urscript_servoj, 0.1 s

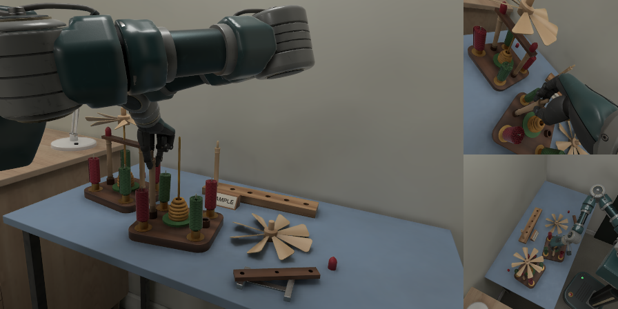R joints 100 24 -110 128 46 -66 89, 415 78 978, 3 2 -100, 87 49 3, 6, tips 15 36 123, 24 56 125, 5 57 124, -10 43 56, -22 41 51. Torso joints 722. Base. Camera -104 -580 1248, 76 59 -28, 62 -78 6
servoj([1.7437, 0.4247, -1.9219, 2.2391, 0.8039, -1.1457, 1.5505])
rq_move(240)
set_thumb([0.015, 0.036, 0.123])
set_index([0.024, 0.056, 0.125])
set_middle([0.005, 0.057, 0.124])
set_ring([-0.010, 0.043, 0.056])
set_little([-0.022, 0.041, 0.051])
set_torso([0.722])
set_base([0.000, 0.000, 0.0000])

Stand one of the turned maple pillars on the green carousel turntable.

servoj([1.7139, 0.4191, -1.9443, 2.2314, 0.7750, -1.1450, 1.5590])
rq_move(255)
set_thumb([0.018, 0.059, 0.114])
set_index([0.021, 0.044, 0.120])
set_middle([0.005, 0.046, 0.119])
set_little([-0.021, 0.041, 0.052])
set_torso([0.720])
set_base([0.000, 0.000, 0.0003])
